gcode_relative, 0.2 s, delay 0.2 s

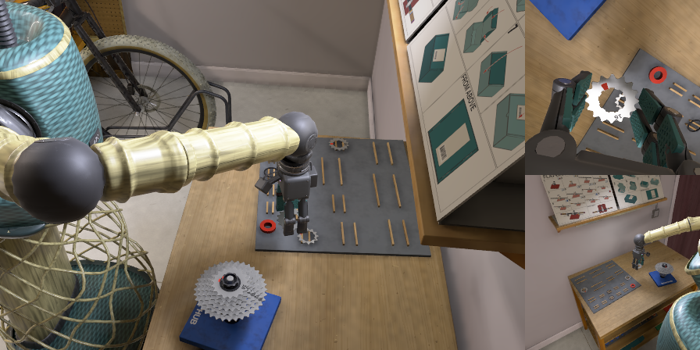R 712 -155 157, 1 0 -100, -34 94 0, 64. Camera 766 -997 1044, -10 73 -67, 99 15 1

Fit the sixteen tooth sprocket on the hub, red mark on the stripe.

G91 G1 X-21.8 Y-38.0 Z9.1 A0.4 B-0.1 C-14.2 S56.6
